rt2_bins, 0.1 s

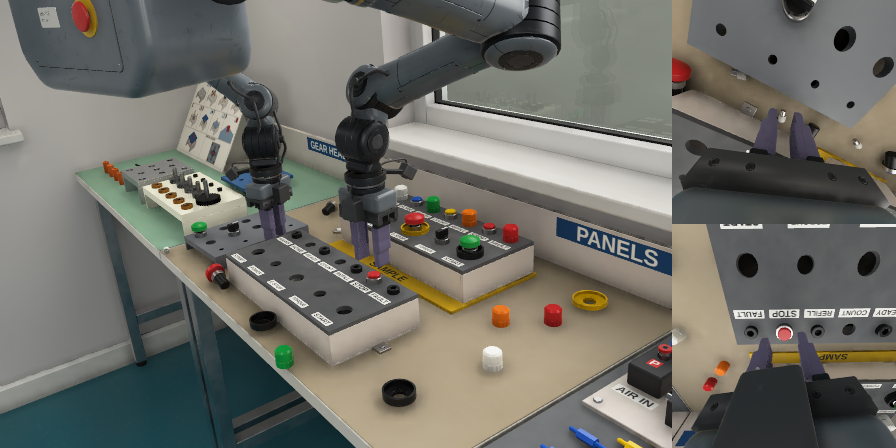R 308 -103 115, 0 0 -100, 8 100 0, 38. L 387 248 53, 0 0 -100, 100 10 0, 21. Base. Camera -474 -803 601, 66 66 -37, 67 -73 -10

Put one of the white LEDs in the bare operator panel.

0 128 128 128 128 128 128 151 128 128 125 128 128 128 197 128 128 128
